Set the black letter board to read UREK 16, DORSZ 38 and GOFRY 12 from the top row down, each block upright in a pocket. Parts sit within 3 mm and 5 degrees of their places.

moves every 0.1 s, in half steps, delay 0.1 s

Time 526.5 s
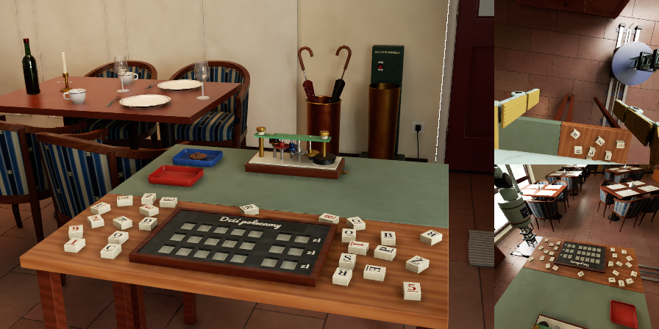C519 R680610581500600500470500405176e682425520

hold
B504500500
B514500500
B528500500
B542500501
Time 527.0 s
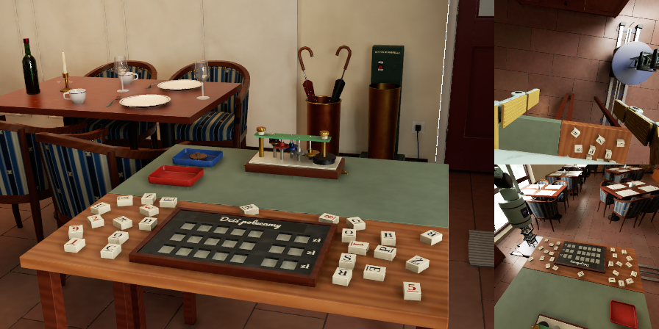C519 R676610583499600500470500405176e677425521

B552500501
B558501501
B560501500
B559500500
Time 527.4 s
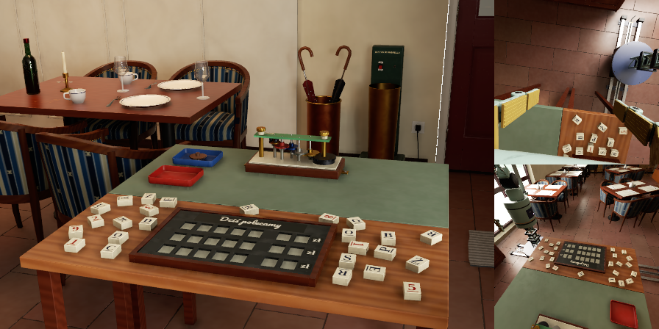C519 R653610589500600500470500405176e655425528

B553500501
B544500501
B531500500
B517500500
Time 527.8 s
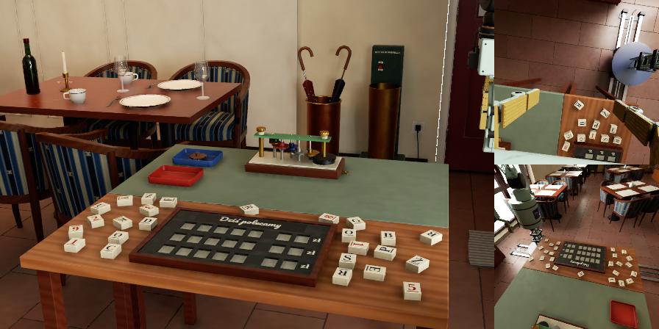C519 R636610595501600500470500405176e640425533

hold
hold
hold
hold
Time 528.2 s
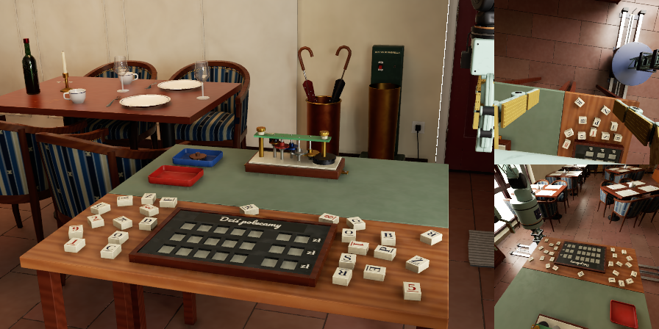C519 R634610595500600500470500404176e635425534

hold
R490498492500504500460
R476494480500508500460
R453488461500516500460
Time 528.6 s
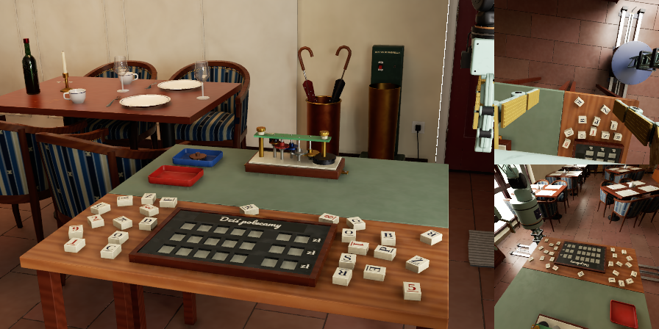C519 R632610593500600500468500405174e634424533

R433484445500522500460
R415480429500530500460
R403480419500534500460
R397486414498534502460
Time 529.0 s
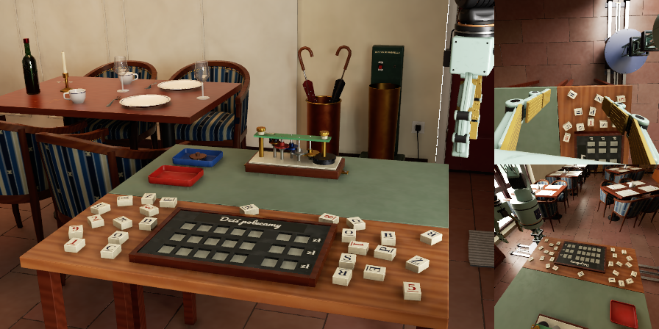C519 R618607582501600501452501412126e627420527

R397494416498534502460
R409500425496532502460
R421500433496528504466
R445500453496520504500
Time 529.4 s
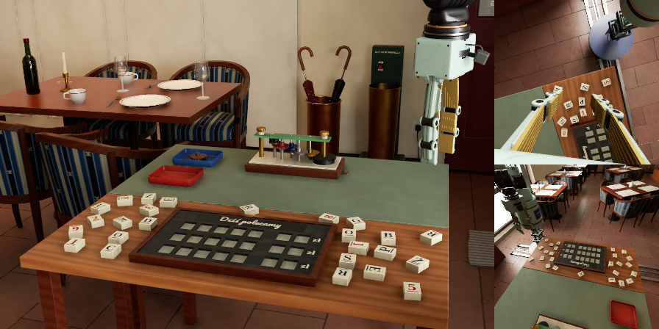C519 R596606564502600501431502428061e611415515

R466500471496512504500
R484500486
hold
hold
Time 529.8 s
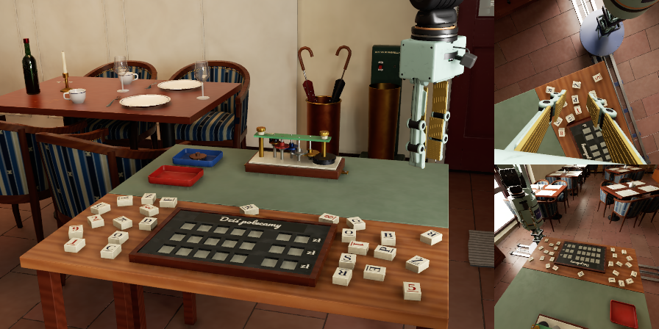C519 R591605560501600500427501431056e608414513

hold
hold
hold
R500504500
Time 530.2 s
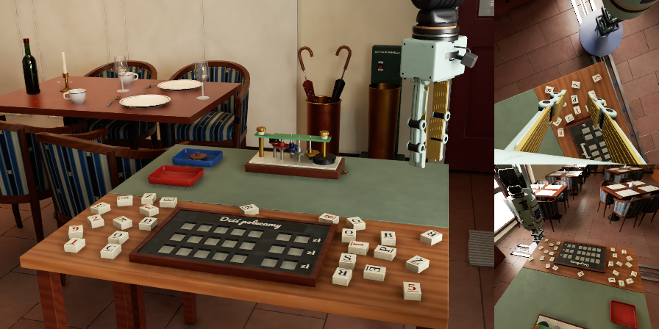C519 R592605560500600500427500431056e609414513

R500510500e500510500
R500520500e500520498
R500532500e500532498
R500540500e500540500
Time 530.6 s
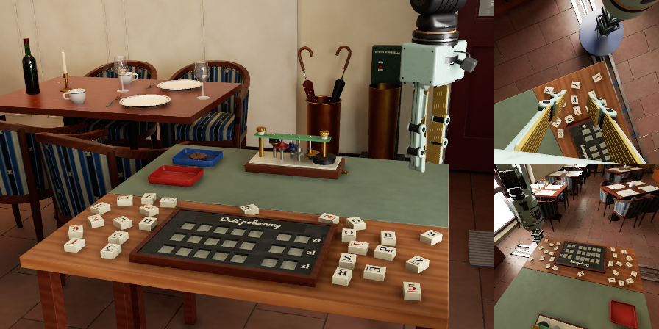C519 R592609560500600500427500431056e609418514

R500550500e498546504
R500554500e498550508
R500552500e498548506
R500546500e500544502
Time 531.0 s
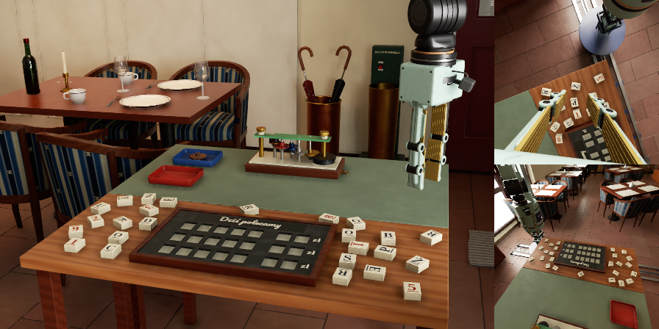C519 R592620560500600499427500431056e608428515

R500540500e500540496
R500542500e500542496
R500544500e500544498
R500546500e500544500
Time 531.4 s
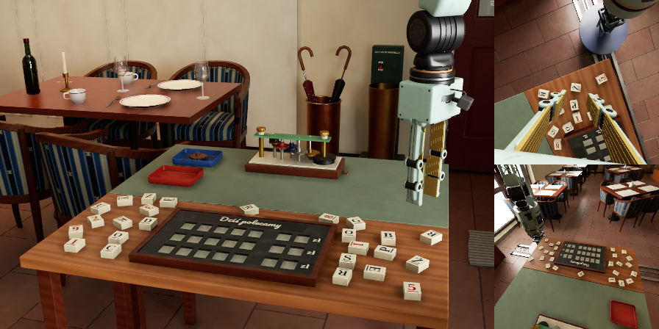C519 R592628560500600500427500431056e608435515

R500546500e500544500
R500542500e500542498
R500542500e500542498
R500542500e500542498
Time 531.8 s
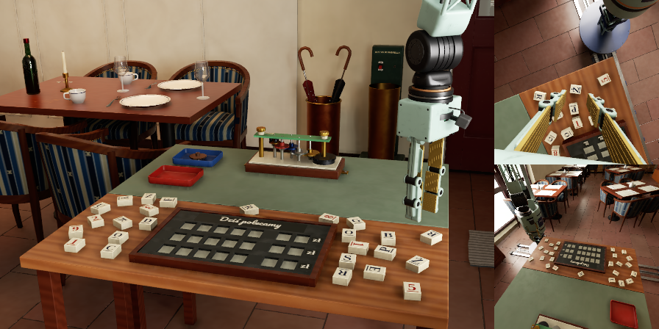C519 R592638560500600500427500431056e608446515

R500546500e500544500
R500544500e500542498
R500544500e500544498
R500546500e500544498
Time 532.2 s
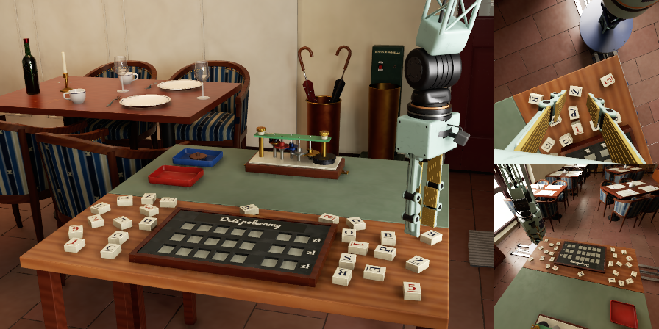C519 R592648560500600500427500431056e608456515

R500544500e500544498
R500544500e500544498
R500540500e502542496
R500534500e504538490
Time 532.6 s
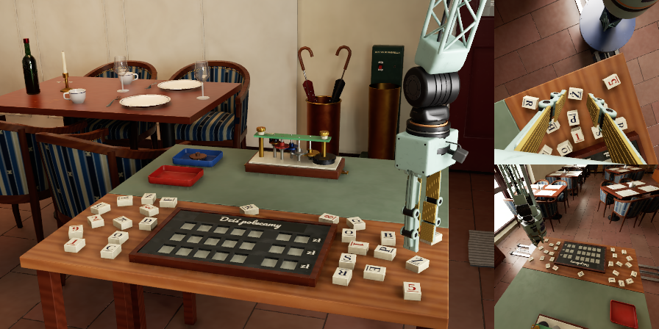C519 R592657560500600500427500431056e608465515

R500524500e504528490
R500512500
hold
hold
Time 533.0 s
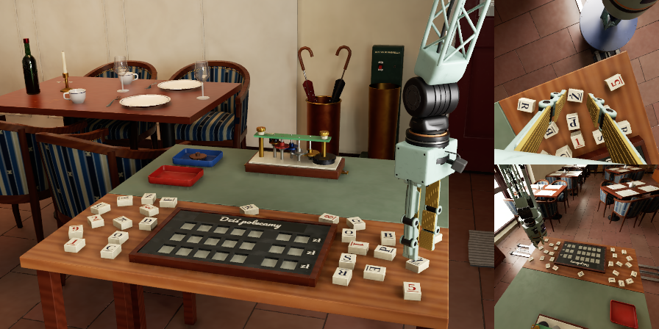C519 R592660560500600500427500431056e609469513

hold
hold
R500502500
R500506502
R500508504
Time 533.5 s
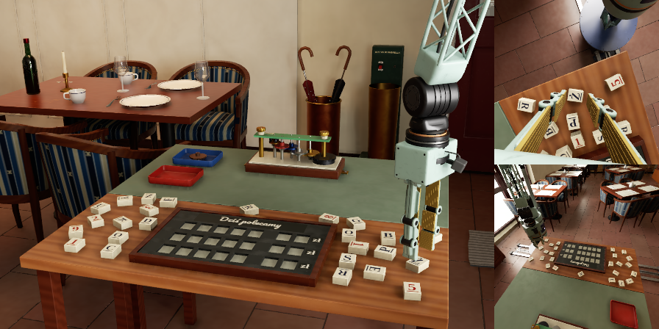C519 R592660560500600500427500431056e609468514

R500514504
R500516504
R500520502500502500500
R500522502
